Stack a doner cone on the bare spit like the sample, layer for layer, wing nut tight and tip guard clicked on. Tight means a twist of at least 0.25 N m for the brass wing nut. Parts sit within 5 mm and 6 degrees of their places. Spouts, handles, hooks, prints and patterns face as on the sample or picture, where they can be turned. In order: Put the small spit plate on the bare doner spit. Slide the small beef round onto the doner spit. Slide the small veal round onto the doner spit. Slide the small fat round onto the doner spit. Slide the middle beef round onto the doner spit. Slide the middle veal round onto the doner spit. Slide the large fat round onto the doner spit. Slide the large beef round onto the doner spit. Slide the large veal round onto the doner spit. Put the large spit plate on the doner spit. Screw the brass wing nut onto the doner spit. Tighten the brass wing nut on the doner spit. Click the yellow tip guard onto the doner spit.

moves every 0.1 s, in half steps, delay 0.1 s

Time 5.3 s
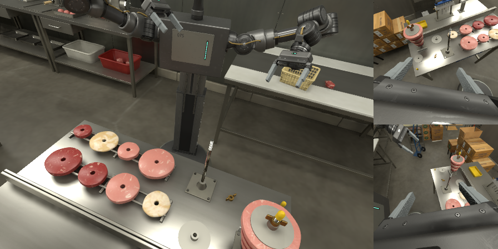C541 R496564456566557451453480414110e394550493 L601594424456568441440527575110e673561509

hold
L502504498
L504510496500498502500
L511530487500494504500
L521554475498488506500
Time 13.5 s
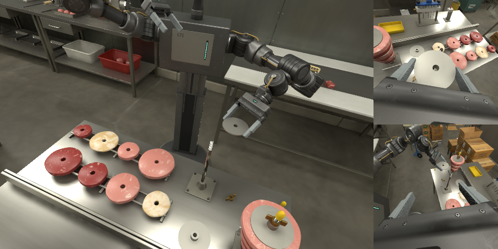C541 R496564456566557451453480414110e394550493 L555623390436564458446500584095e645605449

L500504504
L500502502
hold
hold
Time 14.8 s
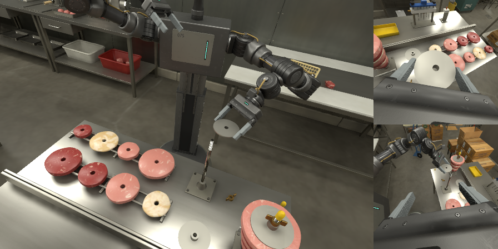C541 R496564456566557451453480414110e395550493 L545625387435564460448500585095e639605445

L450498469
L465498478
L481502489
L492508496
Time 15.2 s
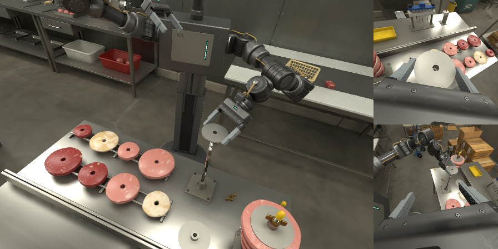C541 R496564456566557451453480414110e395550493 L535625380435564460448500585095e628605438

L500518500
L500524500
L500520500
L500512502
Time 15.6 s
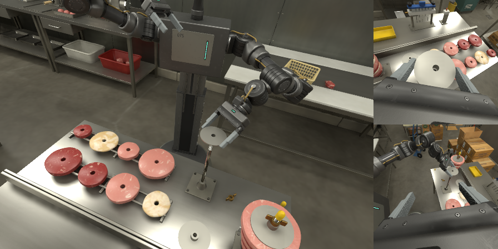C541 R496564456566557451453480414110e395550493 L535629380435564460448500585095e627607438

hold
hold
hold
L500500500
L500502500
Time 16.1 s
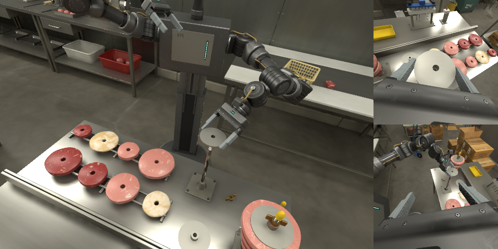C541 R496564456566557451453480414110e395550493 L535630380435564460448500585095e627608438

L500512500
L500528500
L500560500
L500588500
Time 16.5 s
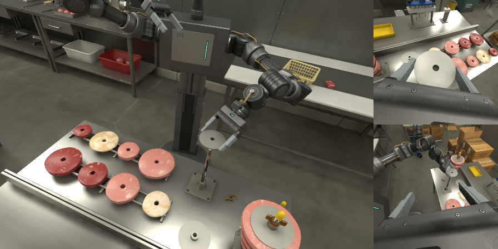C541 R496564456566557451453480414110e395550493 L534634380435564460448500585095e628609439

L500606500
L502606500
L500610500
L498610500
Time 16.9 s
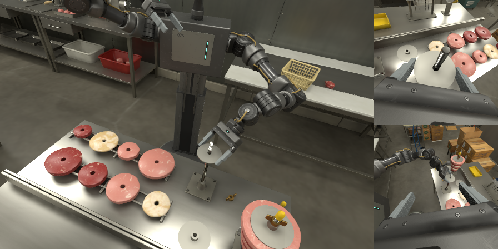C541 R496564456566557451453480414110e395550493 L535655380435564460448500585095e629621442

L498610500
L500610500
L500604500
L500598500
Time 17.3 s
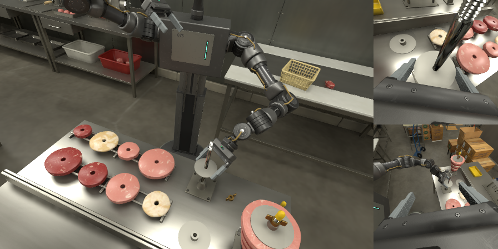C541 R496564456566557451453480414110e395550493 L534678380434564460448500585095e628633447

L500580500
L500558500
L500534500
L500518500500500500515
